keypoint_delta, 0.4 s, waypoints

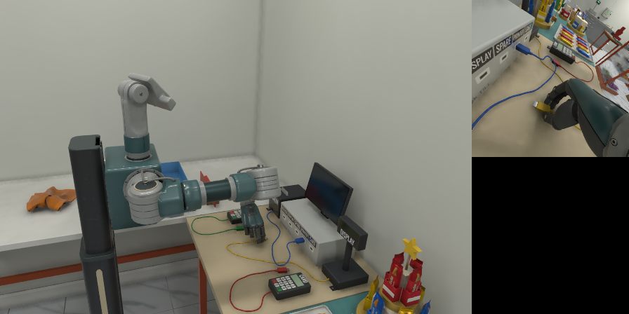R 107 808 1158, 15 99 3, 23 0 -97, 12, tips 15 33 124, 23 61 125, 6 59 125, -10 40 61, -21 40 55. Base. Camera 825, 1 38 93, 100 -2 0

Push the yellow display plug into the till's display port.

R503462503504500490499500514t501509498i499496499m500496499r500501496l500501497 B500500500
